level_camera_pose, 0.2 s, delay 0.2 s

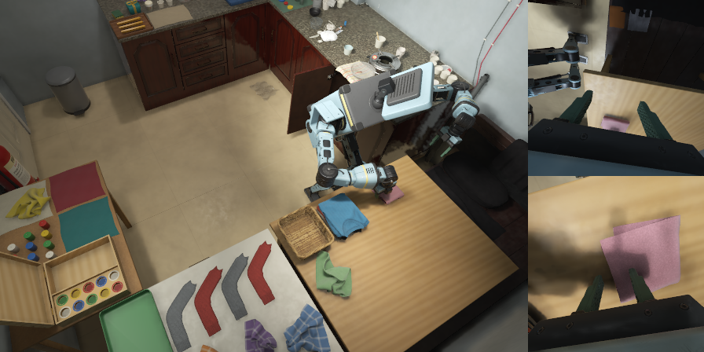R 676 1560 958, 13 99 7, 89 -15 43, 46. L 1005 1453 1189, -30 94 -15, 44 0 -90, 79. Base. Camera 2361, 2 83 56, 100 -3 0
R669890489513599507589485543046 L751863547470594485544500410079 B500500500

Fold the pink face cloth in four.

R671891490516598508587482545046
